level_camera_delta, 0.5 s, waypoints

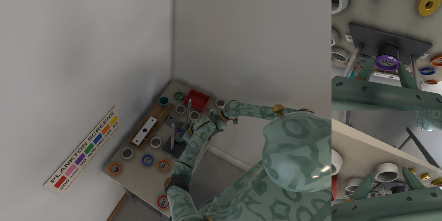R 212 1026 551, -52 85 -10, 19 0 -98, 74. L 65 986 499, -46 85 26, -51 -1 -86, 56. Base. Camera 1051, -1 83 55, 100 1 0

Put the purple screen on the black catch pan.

R500504501500501500500 L500502501500500500496 B500500500
